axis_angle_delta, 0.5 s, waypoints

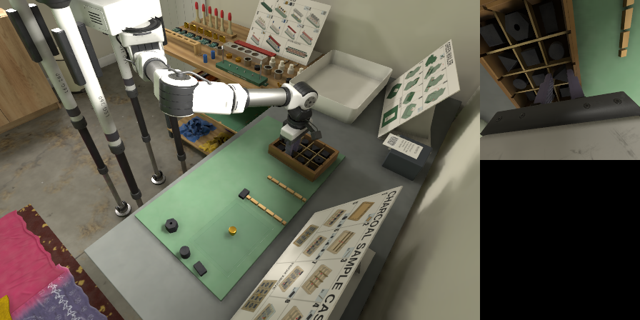R 763 118 851, 0 1 -100, -17 -98 -1, 28. Base. Camera 995 -563 1526, -38 58 -72, 82 56 2

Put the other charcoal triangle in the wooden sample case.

position: 0.0 0.0 -0.2; gripper: 2.6
base: 0.0 0.0 0.0
